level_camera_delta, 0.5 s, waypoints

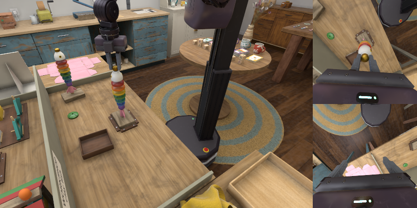R -172 178 1225, -1 100 0, 12 0 -99, 110. L -170 319 662, 0 100 0, 100 0 -8, 24. Camera 626, 0 61 79, 100 0 0

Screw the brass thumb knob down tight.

R500500499500500500500 L500500499500512500515
